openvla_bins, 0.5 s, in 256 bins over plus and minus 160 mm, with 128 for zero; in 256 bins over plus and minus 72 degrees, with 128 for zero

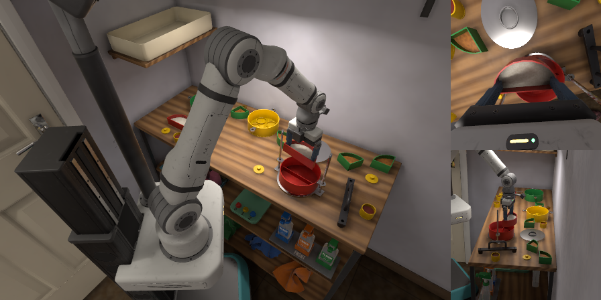R 281 2 952, 6 71 70, 64 51 -57, 102. Base. Camera 810, -7 -71 -70

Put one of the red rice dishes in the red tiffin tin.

133 146 120 127 122 123 239 128 128 128
